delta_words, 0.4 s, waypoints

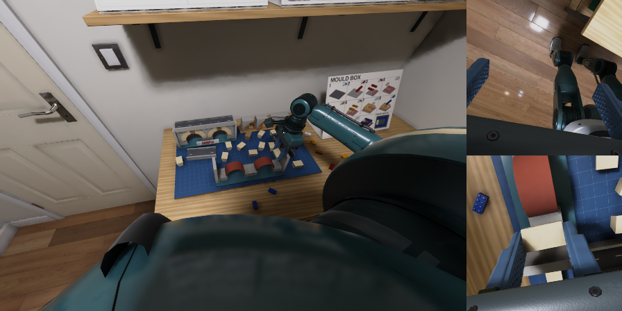R 181 469 406, -15 99 -4, -20 1 98, 39. L -390 215 32, 0 100 0, 90 0 44, 110. Base. Head -26 50. Camera 1408, 0 77 64, 100 0 0

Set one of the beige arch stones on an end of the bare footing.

R right 5 down 12 near 2 cw 1 close 4 L right 0 B500500500 E500499
